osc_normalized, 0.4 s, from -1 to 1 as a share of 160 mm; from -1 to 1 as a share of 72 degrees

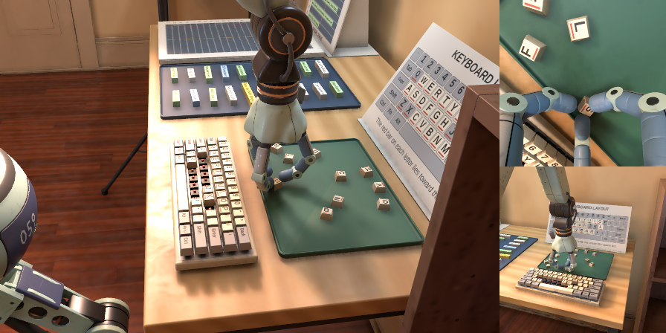R 431 26 12, 0 0 -100, 49 -87 0, 16, tips 0 -16 132, 14 8 133, -14 8 133. Base. Camera 325 -637 480, 8 83 -55, 100 -9 1

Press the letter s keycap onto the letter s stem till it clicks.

[0.000, 0.000, 0.000, 0.000, 0.000, 0.000, 1.00, 0.000, 0.011, -0.004, -0.026, -0.015, -0.013, 0.030, -0.017, -0.014, 0.000, 0.000, 0.000]
